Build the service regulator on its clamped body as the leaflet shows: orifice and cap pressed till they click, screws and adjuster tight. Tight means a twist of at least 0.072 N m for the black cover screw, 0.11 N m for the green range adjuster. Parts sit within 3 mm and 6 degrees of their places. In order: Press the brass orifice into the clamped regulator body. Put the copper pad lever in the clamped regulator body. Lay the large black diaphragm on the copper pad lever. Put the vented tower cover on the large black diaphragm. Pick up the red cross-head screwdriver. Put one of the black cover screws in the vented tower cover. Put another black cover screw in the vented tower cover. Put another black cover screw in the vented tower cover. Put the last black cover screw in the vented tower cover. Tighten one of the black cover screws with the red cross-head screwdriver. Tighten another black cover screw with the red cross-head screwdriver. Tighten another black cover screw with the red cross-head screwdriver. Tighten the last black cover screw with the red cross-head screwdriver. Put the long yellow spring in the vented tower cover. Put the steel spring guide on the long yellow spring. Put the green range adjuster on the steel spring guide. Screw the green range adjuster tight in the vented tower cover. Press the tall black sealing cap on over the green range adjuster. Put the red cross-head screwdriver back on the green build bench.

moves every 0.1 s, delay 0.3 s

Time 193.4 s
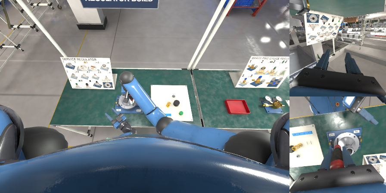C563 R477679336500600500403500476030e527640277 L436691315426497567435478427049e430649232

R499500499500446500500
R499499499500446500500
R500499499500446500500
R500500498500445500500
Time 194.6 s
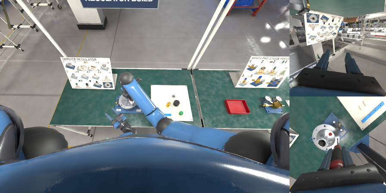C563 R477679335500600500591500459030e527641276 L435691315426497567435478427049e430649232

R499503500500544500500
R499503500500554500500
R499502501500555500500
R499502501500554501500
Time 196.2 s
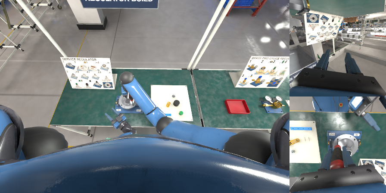C563 R477680336500600499400500503030e526640277 L435691316426497567435478427049e430649232

R501502500500555500500
R502502500500555500500
R501502499500555500500
R501502499501555500500
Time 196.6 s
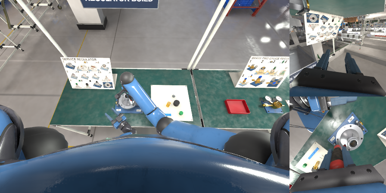C563 R477680336500600500435500576030e527641277 L435691316426497567435478427049e430649232

R501502499501554499500
R500502499500555500500
R500502499500551500500
R500502499500532500500
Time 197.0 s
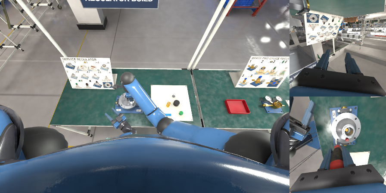C563 R478680335500600500523500597030e527641276 L435691316426497567435478427049e430649232

hold
hold
hold
R500499500
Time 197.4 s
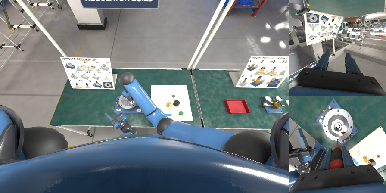C563 R478680335499600500558500582030e527641276 L435691316426497567435478427049e430649232

R500496500500496500500
R501496500500477500500
R501497501500457500500
R500499501500448500500
R499499501500446500500
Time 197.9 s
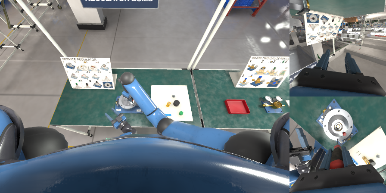C563 R478679335499600500545500589030e527641275 L436691315426497567435478427049e430649232

R499499501500446500500
R500500501500446500500
R500500501500446500500
R499499500500446500500
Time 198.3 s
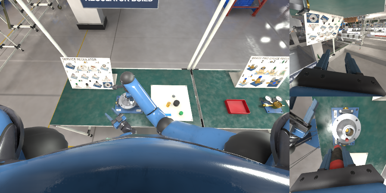C563 R478679336500600500456500590030e527641276 L435691315426497567435478427049e430649232

R499499500500446500500
R499500500500446500500
R499500500500446500500
R498499500500446500500
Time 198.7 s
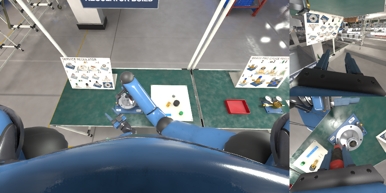C563 R477679336500600500407500538030e527640277 L435691315426497567435478427049e430649232

R498499500500445500500
R499499499500445500500
R500500499500446500500
R500500499500446500500
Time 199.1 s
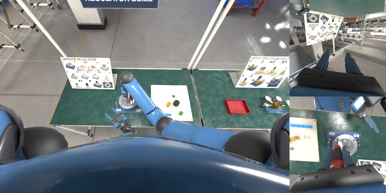C563 R477679336500600499410500457030e526640277 L436691315426497567435478427049e430649232

R500499498500446500500
R500499498500446500500
R500500499500446500500
R500500499500446500500
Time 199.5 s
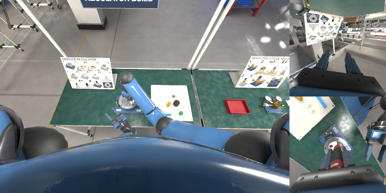C563 R476679335500600500471500404030e526640276 L435691315426497567435478427049e430649232

R500500499500446500500
R501499499500446500500
R501499499500445500500
R501500499500449500500
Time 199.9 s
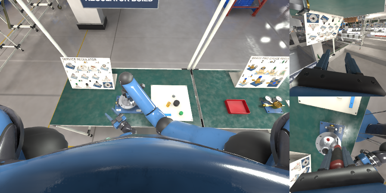C563 R476679335500600500551500414030e526641276 L436691315426497567435478427049e430649232

R501503499500469501500
R501505500500494501500
R500504500500522500500
R499503500500543500500
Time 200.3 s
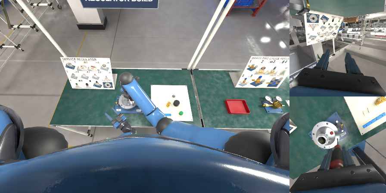C563 R477679335500600500594500466030e527641276 L436691315426497567435478427049e430649232

R499503500500553500500
R499502501500555500500
R499502501500555501500
R500502501500555501500
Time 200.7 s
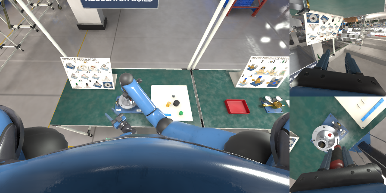C563 R477680335500600501564500423030e527641276 L435691316426497567435478427049e430649232

R500502501500555501500
R500502502500555501500
R500502502500555500500
R500502502500555500500
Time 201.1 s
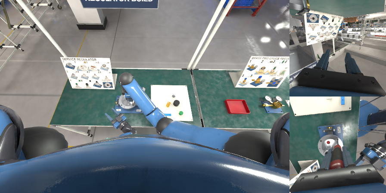C563 R476680335500600500486500401030e526641276 L435691316426497567435478427049e430649232

R500502501500555500500
R501502501500555501500
R501502501501555501500
R501502501501555500500
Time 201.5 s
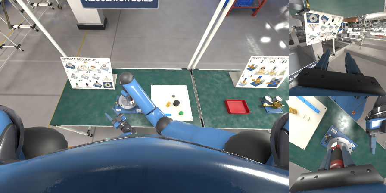C563 R477680336501600500417500444030e526640277 L436691316426497567435478427049e430649232

R501502501501555500500
R501502500500555500500
R501502500500555500500
R501502500501555500500
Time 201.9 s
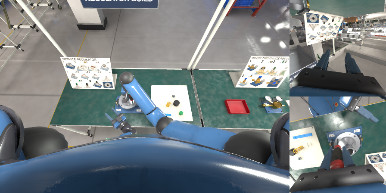C563 R477680336500600500403500524030e527640277 L435691316426497567435478427049e430649232

R501502499501555500500
R501502499501555500500
R501502499500555500500
R501502499500555500500
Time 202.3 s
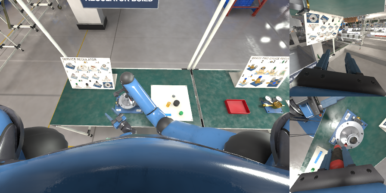C563 R477680336500600500452500588030e527641276 L435691316426497567435478427049e430649232

R500502499500555500500
R500502499500551499500
R500502499500532500500
R501502499500512500500
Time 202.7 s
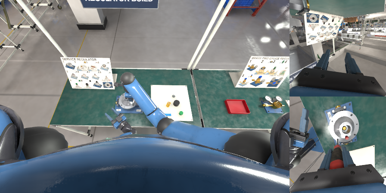C563 R478680335499600500533500594030e527641276 L435691316426497567435478427049e430649232

hold
hold
R500499500
R500496500500496499500
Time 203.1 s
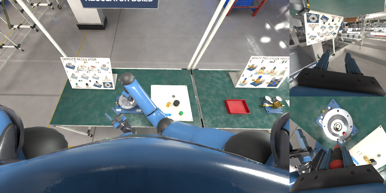C563 R478680335499600500558500581030e527641276 L435691316426497567435478427049e430649232

R501495500500477499500
R501497501500456500500
R500499501500447500500
R500500501500446500500
R499500501500446500500
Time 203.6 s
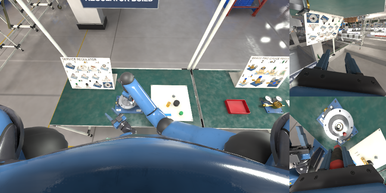C563 R478679335500600500536500593030e527641276 L436691315426497567435478427049e430648232

R499499501500446500500
R499499501500446500500
R499500501500446500500
R499500500499446500500
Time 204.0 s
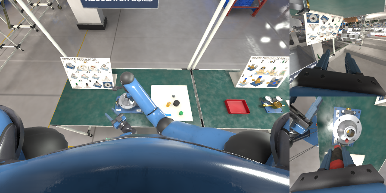C563 R478679336500600500456500590030e527641276 L435691315426497567435478427049e430649232

R499499500500446500500
R499499500500446500500
R499500499500446500500
R499500499500446500500
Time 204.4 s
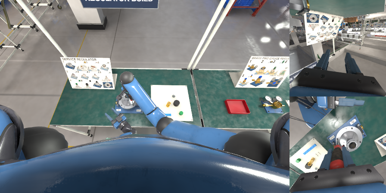C563 R477679336500600500404500528030e527640277 L435691315426497567435478427049e430649232

R499499499500446500500
R499499499500446500500
R499499499500445500500
R500500499500445500500
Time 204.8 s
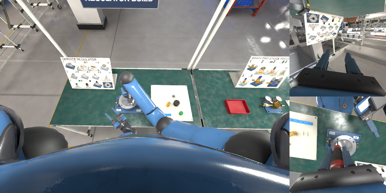C563 R477679336500600500415500448030e526640277 L436691315426497567435478427049e430649232

R500500499500446500500
R500499499501446500500
R501499499501446500500
R501500498500446500500
